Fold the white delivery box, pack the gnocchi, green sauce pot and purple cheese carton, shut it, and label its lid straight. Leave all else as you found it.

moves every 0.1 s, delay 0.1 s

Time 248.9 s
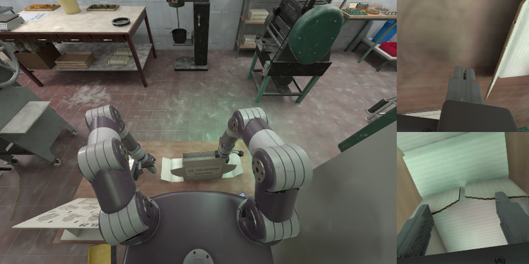C554 R537709344500600500500500400079e542586322 L438715332528595483596472500002e427592331 E500554

L502499500
L503499500
hold
hold
hold
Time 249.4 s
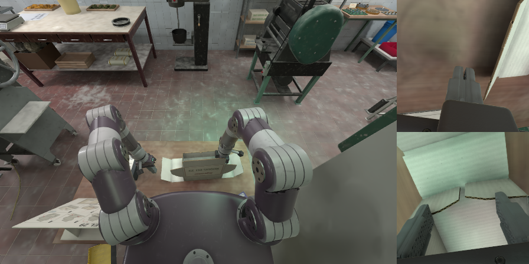C554 R537709344500600500500500400079e542586321 L438715332528595483596472500002e427592331 E500554

L508512490500496500500
L515523481500493500500
L525520486
L533512497
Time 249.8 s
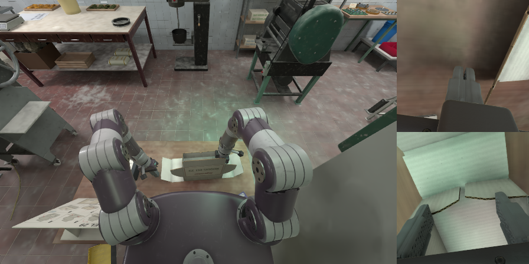C554 R538709344500600500500500400079e542586321 L442722328529594484596472506002e428597330 E500554

L537506502
L536501502
L527496502499500497500
L517492501497501494512
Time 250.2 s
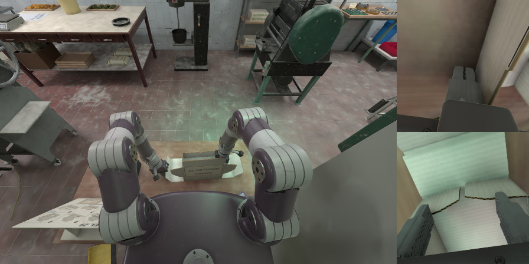C554 R537709344500600500500500400079e541586322 L457724328528594484596472506001e440600332 E500554

L511489500496501494500
L509487499496502495514
L510485500495502496500
L511484500493502497514
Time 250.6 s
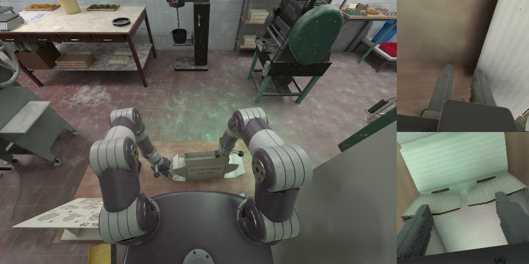C554 R538709344501600500500500400079e542586322 L461718329535591477594466506024e443596334 E500554

L513485500493503497500
L515487500493503497509
L517488500493503498500
L520489501492503499505
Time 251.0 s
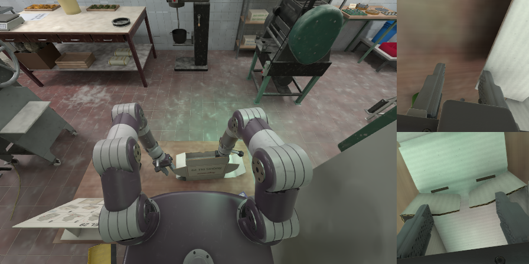C554 R538709344501600500500500400079e542586322 L465712329537587468593463505045e445594336 E500554

L521491501491503499500
L521493500491503499500
L523495500493503500500
L526497500495502500500
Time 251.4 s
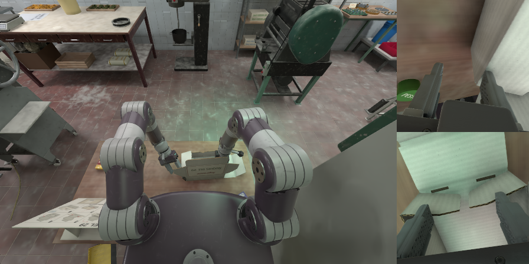C554 R537709344500600500500500400079e542586321 L474707329536581454592462506050e454593338 E500554

L529500501497501500500
L529504501497501501495
L520510500497501506500
L507512499497501511497
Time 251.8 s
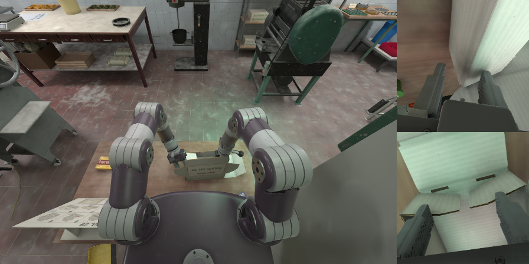C554 R538709344500600500500500400079e542586322 L484708330534580450593464506044e461595339 E500554

L500514499497500514500
L496515499497500515509
L493521498498500512500
R500500501500500500500 L500500501500500499500
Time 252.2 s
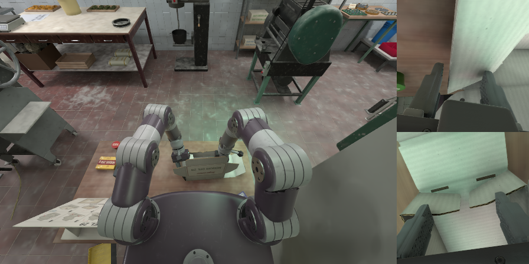C553 R537710345500600501500501400079e541587323 L483710331520582446598480506055e468599341 E500554

L501500502500500500500
hold
R500501501500500500497
R500501499
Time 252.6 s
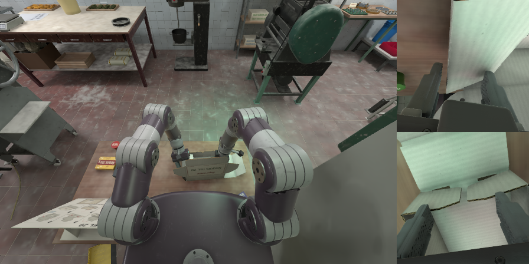C554 R537709344500600501500501400079e541586321 L484710330522581445597478506052e467598339 E500554

L499501499501500502495
L499500499
hold
L498500499
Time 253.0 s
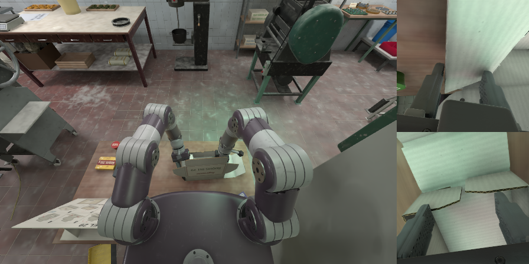C554 R537709344500600501500501400077e541586321 L484710330521582446598479506048e468597338 E500554

hold
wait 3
R499497498
R500493498499499500500
R506494498499496500500
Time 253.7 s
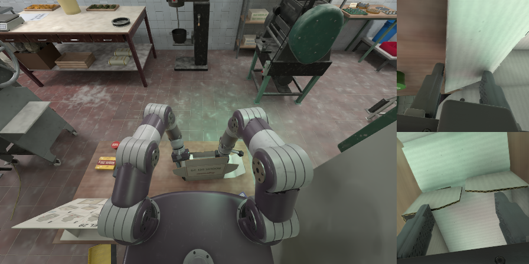C554 R537708344500600501500501400077e541585320 L484710330520582446598479506048e468597338 E500554

R511497497499494500500
R508502498499495500500
R503506499
R500508499
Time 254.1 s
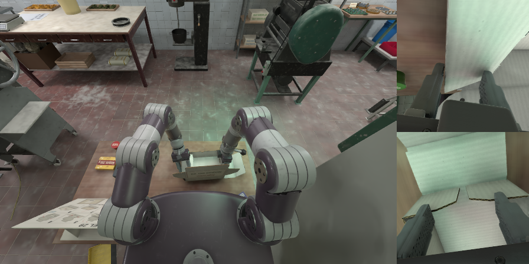C554 R540708344500600499506499400077e543585321 L484709330520582446598479506047e468597338 E500554

R499507499
R500510499
R500512498 L500500499
R500512498 L502500498500499500500
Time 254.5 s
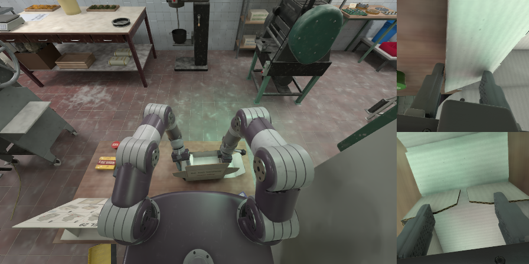C553 R540709345500600500507500400075e544586322 L484710331520582446598479506048e468597339 E500554

L504500498
L506500500
L506501501
L505502501
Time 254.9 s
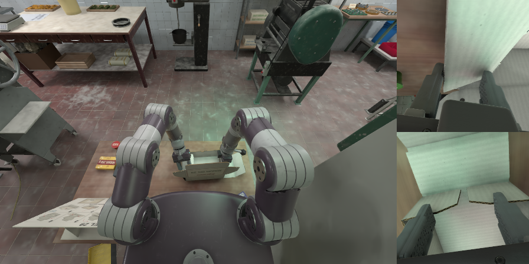C553 R541709345500600501507501400075e544586323 L486710330521582447598479507048e470597339 E500554

L504502501
hold
hold
hold
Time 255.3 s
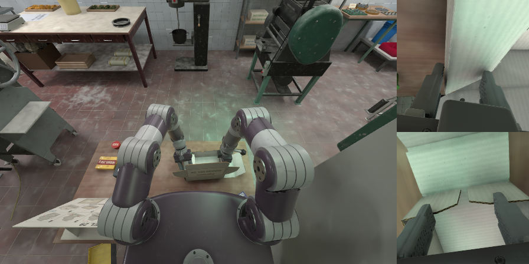C553 R541709345500600501507501400075e544586323 L487710331521582447598480507048e470598339 E500554

R500511498499500500497 L502501502500500503500
R500511498499500500493 L504502503500500505497
L504503503500500505500
R500509498 L502503501500500503497
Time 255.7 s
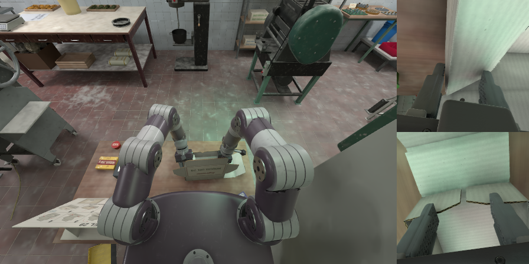C553 R541709345500600500507500400066e544586322 L488711331516583446599485507046e473598339 E500554

L501505501500500501500
L501507501500500501500
L500508500500500501497
L500508500
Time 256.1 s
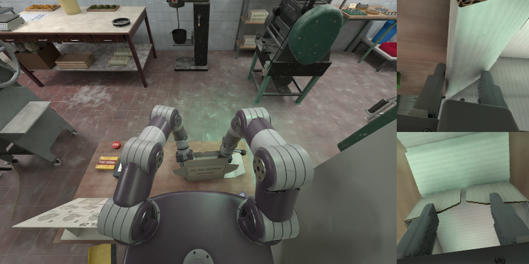C553 R541709345500600500507500400066e544586322 L487712331513583446599488506043e474600339 E500554

hold
L501503500
hold
R500510498
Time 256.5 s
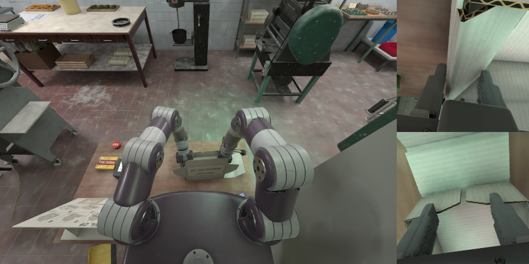C553 R541709345500600500507500400066e544586322 L487714331513583446599488506042e474601339 E500554

hold
R501500500500500500500 L500500500500500500500
hold
R500501500
hold
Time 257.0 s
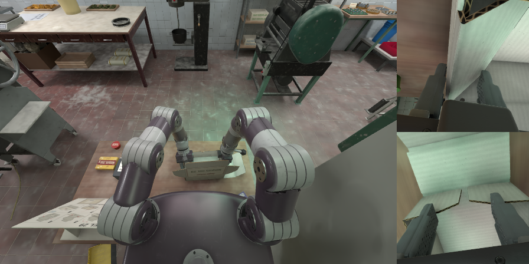C554 R541709344500600501507501400068e544586321 L487714330513583446599488506042e473601338 E500554

hold
R500505498 L498502499500500499503
R500507498499501500497 L495505498499500499508
R500509498 L493507497499500499500
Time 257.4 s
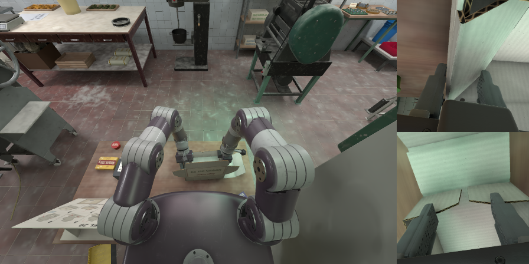C554 R541709345500600501507501400067e543586322 L487714331514583446599488506045e473601338 E500554

R500509498 L493508497499500499506
R500509498 L495510497
L498510499
R500509498499500500500 L500510500
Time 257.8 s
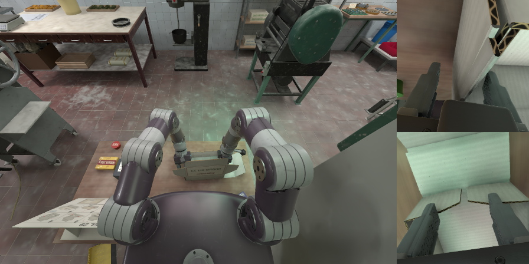C554 R541709345500600500507500400063e544586322 L484718330515582445599486507057e471605340 E500554

L500509500500500500493
L499509499499500502500
L498509499498500504484
L497508498496500505500
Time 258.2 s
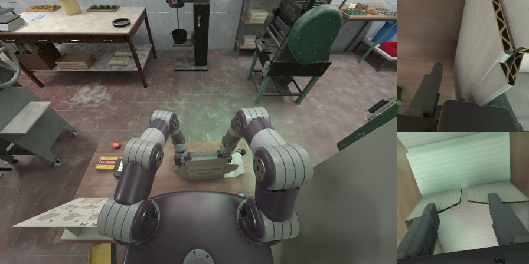C553 R540709346500600501507501400063e543587323 L484720331514584448599487506050e471607340 E500554

L495508497495500506490
L495508497494500508500
L493507497494500509493
L493507496494500508500
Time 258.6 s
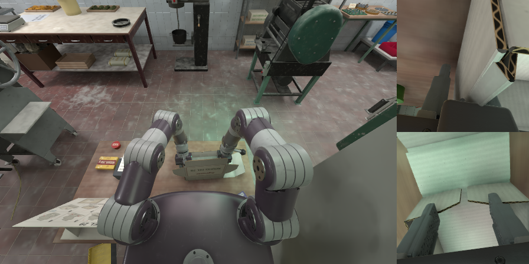C553 R540709346500600501507501400063e543587323 L483721332505586449600498506027e475607340 E500554

L493506496493499507493
L493506496493499506500
L492506496494499505495
L492506496494499504500
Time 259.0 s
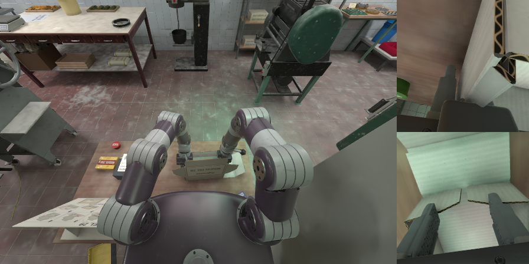C553 R540709346500600501507501400063e543587323 L481721332496586448600508506020e476607339 E500554

L493506496493499502505
L494507496
L496508496494499499507
L497508496494498499500
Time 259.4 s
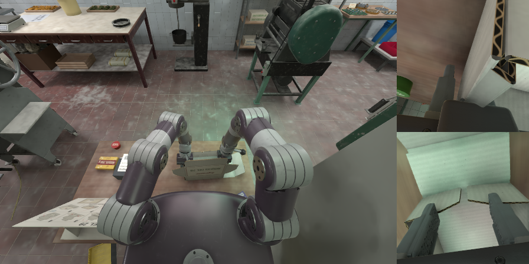C553 R540709346500600501507501400063e543587323 L481722332493585448599511505022e477608339 E500554

L498508496
hold
hold
L496503495493498500488
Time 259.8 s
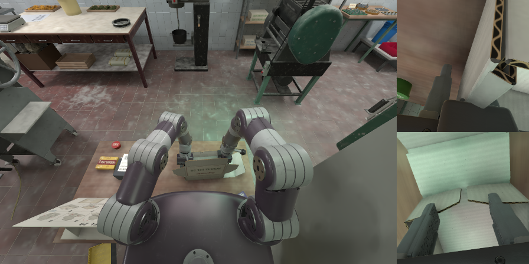C553 R540709346500600501507501400063e543587324 L481722332494586449599511505029e478608339 E500554

L494500495492498501484
L493501495492498502500
L492503494493499503500
L492504494
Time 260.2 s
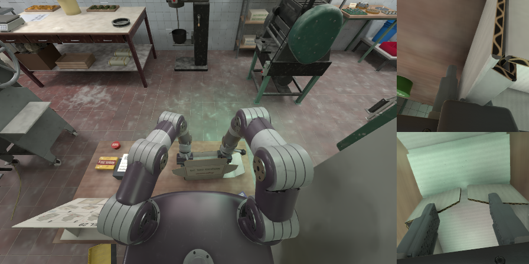C553 R540709345500600500507500400063e543586323 L481721332493585448599512506018e477608339 E500554

L493506494
L494507494494499501510
L496508494494499500507
L497509494494499499500
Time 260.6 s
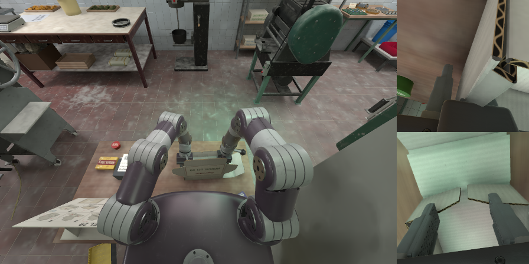C553 R540709346500600500507501400064e543587323 L480722332493585448599512506026e477608339 E500554

L499508494494498498505
L499508494
hold
hold
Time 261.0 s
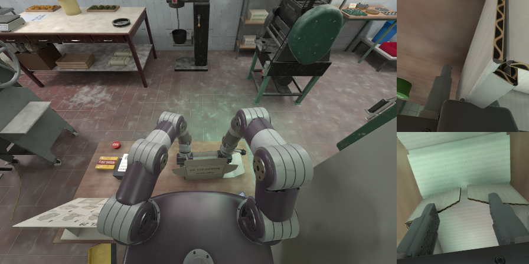C553 R541709346500600501507501400063e543587323 L481722332494586449599510506029e477608339 E500554

L497506493493499501489
L495505493
L494507493492499501500
L494508493
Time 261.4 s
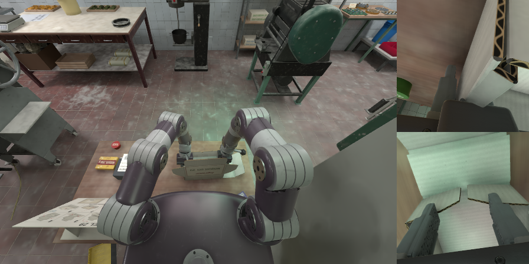C553 R540709345500600500507500400063e543586323 L481722332494586449599511506020e477608339 E500554

L494510493
L495511493
L495511493493499500503
L495511493492499500505
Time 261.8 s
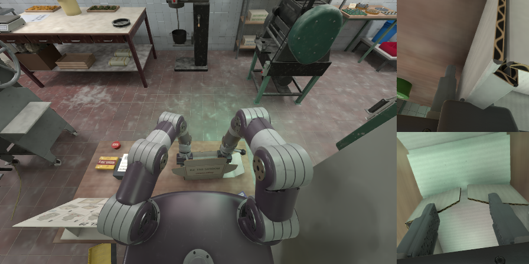C553 R540710346500600501507501400063e543587324 L481722332494586449599511507020e477608339 E500554

L496511493492499500500
L498511493492499499505
hold
L498509492
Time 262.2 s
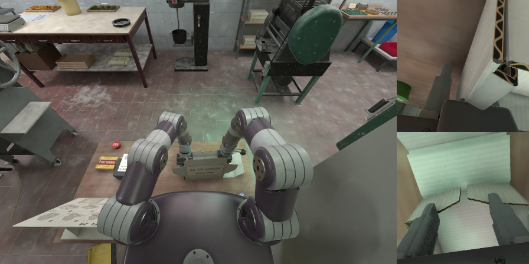C553 R540709346500600501507501400063e543587324 L481723333494587451599510506030e477608339 E500554

L498509492
hold
hold
R499509499499500500496
hold
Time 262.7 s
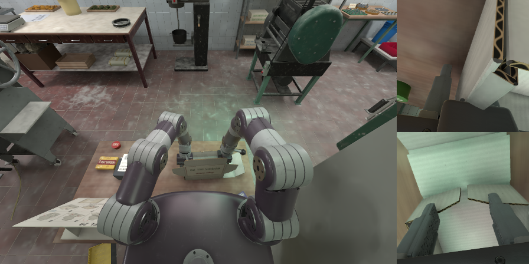C553 R541709346500600501507501400063e543587323 L481723333494587451599510507030e477608339 E500554

L498510492
hold
L498511492
hold
L498511492
L498512492
hold
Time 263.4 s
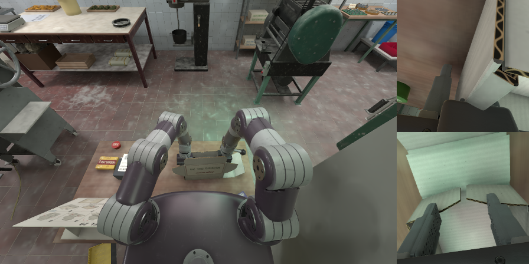C553 R541710346500600500507500400059e543587324 L481723333495587451599510507030e477608339 E500554

hold
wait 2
R499501502
hold
hold
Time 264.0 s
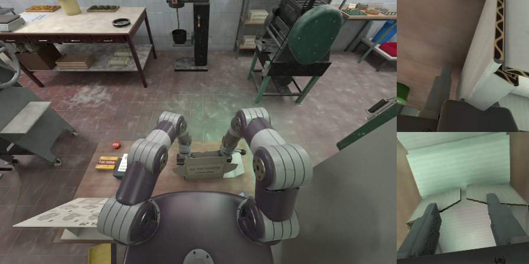C553 R540709346500600500507500400059e543587323 L481723333495588452599510507030e477607339 E500554

hold
R499500501
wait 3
L498506491489500499500
R499501501 L498502491489500498503
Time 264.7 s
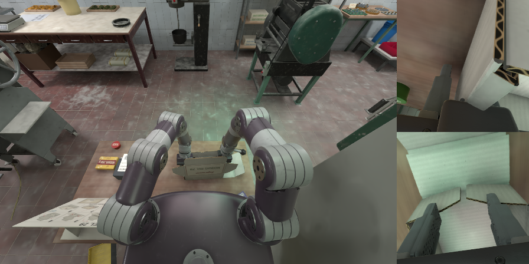C553 R540709345500600500507500400059e543587323 L481723333495588452599510507030e477607339 E500554

R499504500 L499499492490500496500
R499507499500500500503 L501497493492500495505
R499508498500500500503 L501496494493499495500
L501496495495499495500
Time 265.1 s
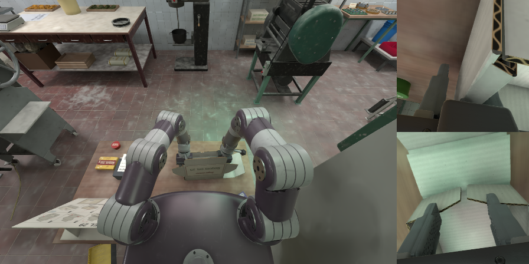C554 R541709345500600500507500400060e543586322 L482721331499585448600505506036e476607338 E500554

L501498497
hold
hold
hold
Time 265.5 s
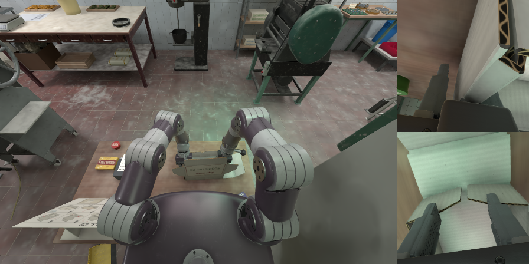C554 R541710345500600501507501400060e543586322 L482720330502583445600502507036e475607339 E500554

hold
L498502499499500501494
L497505499499500502488
L496506499499500503500
L494507499498500504495
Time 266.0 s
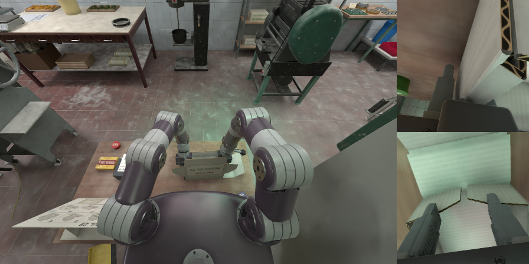C553 R540710345500600501507501400060e543587323 L482720330500584445600504506024e475607339 E500554

L494507498497500505500
L493507498497499505496
L493507498
L493508497496500503500
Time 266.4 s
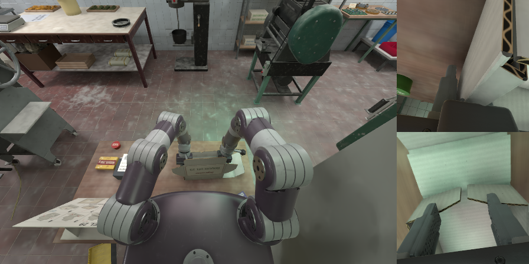C553 R540710346500600501507501400060e543587323 L481721331495584447599510506017e476608339 E500554

L493509497
L494509497
L494510497
L495511496495499501504
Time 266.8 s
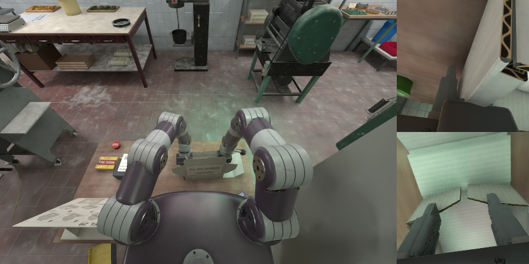C553 R540710346500600501507501400060e542587324 L480722332494585447599511506018e476608339 E500554

L495511496495499500500
L496510496494499499508
L497509495
L498509495
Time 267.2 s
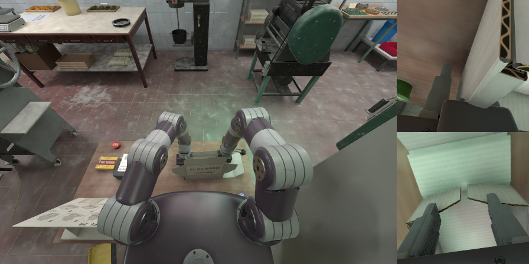C553 R540710346500600501507501400060e543587323 L480723332494587450599510506030e477608339 E500554

hold
hold
hold
R499501499 L500500495491499502494
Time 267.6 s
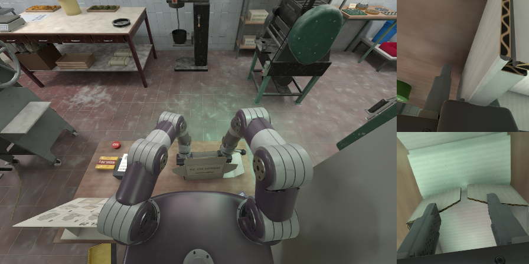C553 R540710346500600501507501400060e543587324 L481723332494587451599510506030e477608339 E500554

R499494499499500500506 L502493496490500502486
R500486498 L503494497492500497500
R503480496499501500500 L503498497495500493491
R510483500497503500494 L504500496497500493491
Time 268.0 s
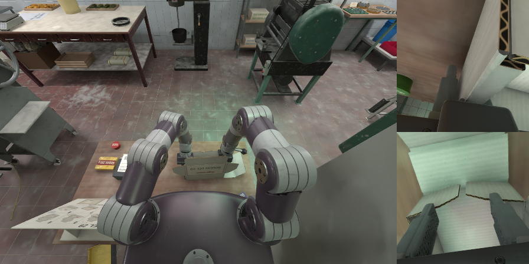C554 R541705343500600500507500400066e544583320 L482720330496584446599509505016e478607337 E500554

R518489506494506500483 L505501496497500496492
R529496507493515499500 L504501498497500499493
R538500503493525498488 L502501498498500501493
R542502499494531498500 L501502498498500501493
